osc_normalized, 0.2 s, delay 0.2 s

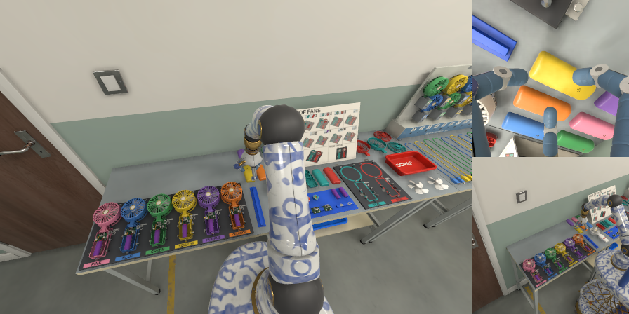R 556 -51 43, 1 -2 -100, 100 -1 1, 57, tips 0 -37 138, 32 18 138, -32 18 138. Base. Camera 19 134 730, 68 -14 -72, -20 -98 0

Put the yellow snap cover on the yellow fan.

[0.002, 0.004, -0.098, 0.000, 0.000, 0.007, 0.19, 0.000, 0.000, 0.000, 0.000, 0.000, 0.000, 0.000, 0.000, 0.000, 0.000, 0.000, 0.000]
